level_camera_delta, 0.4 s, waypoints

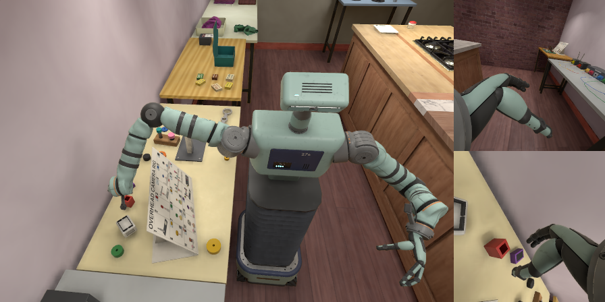R -470 882 644, 14 87 47, -97 4 22, 55, tips 13 5 104, 18 73 106, 3 73 105. L 465 725 267, -80 57 -18, -20 2 98, 81, tips 13 10 103, 18 -89 104, 3 -89 105. Base. Camera 1762, -1 70 71, 100 1 0

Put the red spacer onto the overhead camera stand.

R489550508507506503501t500500500i500500500m500500500 L500500500500500500500 B500500500
